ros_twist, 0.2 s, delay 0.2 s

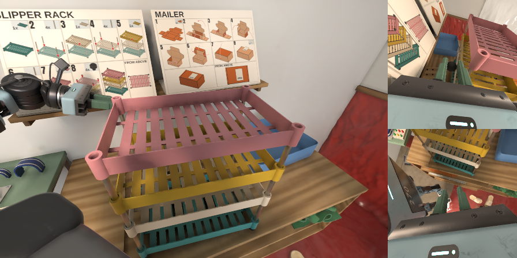R 297 -147 459, 15 55 -82, 96 -27 0, 24. L 452 452 411, 66 -69 -30, -72 -69 0, 23. Base. Head 27 36. Camera 161 40 638, 72 37 -59, 45 -89 0

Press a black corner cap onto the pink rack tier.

right_twist: {linear: {x: 0.000, y: 0.000, z: 0.000}, angular: {x: 0.00, y: 0.00, z: 0.00}}
right_gripper: {position: 0.024}
left_twist: {linear: {x: 0.126, y: -0.106, z: 0.110}, angular: {x: -0.09, y: -0.09, z: -0.29}}
left_gripper: {position: 0.000}
cmd_vel: {linear: {x: 0.000, y: 0.000}, angular: {z: 0.00}}
head: {pan: 0.00, tilt: 0.00}
